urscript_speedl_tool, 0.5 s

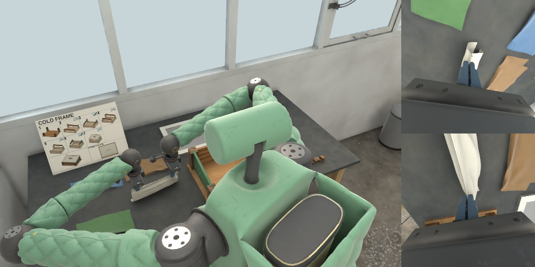R -169 1134 1073, -5 100 9, -47 -10 88, 2. L -329 1135 988, -5 99 10, -46 -11 88, 2. Base. Camera 1235, -2 63 77, 100 3 0

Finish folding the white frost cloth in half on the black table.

speedl(in_tool([0.002, -0.081, 0.035, -0.27, 0.00, 0.00]), a=5) # right
rq_move(255) # right
speedl(in_tool([0.000, -0.080, 0.035, -0.24, 0.00, 0.00]), a=5) # left
rq_move(251) # left
set_base([0.000, 0.000, 0.000])
